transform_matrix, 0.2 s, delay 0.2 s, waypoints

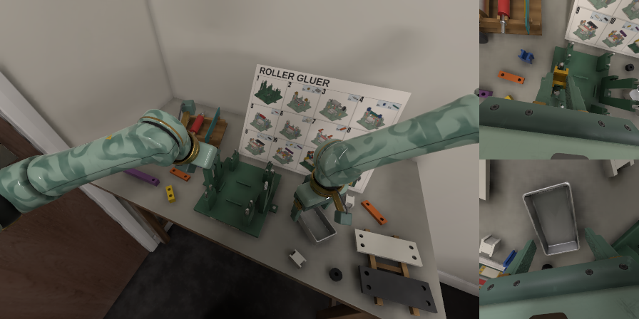R 422 -193 33, 0 0 -100, -36 93 0, 86. L 515 80 148, 54 -24 -81, -41 -91 0, 22. Base. Head 0 49. Camera 167 0 535, 66 0 -75, 0 -100 0
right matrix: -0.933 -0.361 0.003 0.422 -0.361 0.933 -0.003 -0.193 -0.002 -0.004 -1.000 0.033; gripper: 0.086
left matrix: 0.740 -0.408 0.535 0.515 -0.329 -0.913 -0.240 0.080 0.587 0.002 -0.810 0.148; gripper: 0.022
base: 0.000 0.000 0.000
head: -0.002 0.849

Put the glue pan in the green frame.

right matrix: -0.935 -0.355 -0.001 0.421 -0.355 0.935 0.002 -0.193 0.000 0.002 -1.000 0.029; gripper: 0.046
left matrix: 0.721 -0.399 0.567 0.514 -0.311 -0.917 -0.250 0.080 0.620 0.004 -0.785 0.118; gripper: 0.000
head: -0.014 0.851
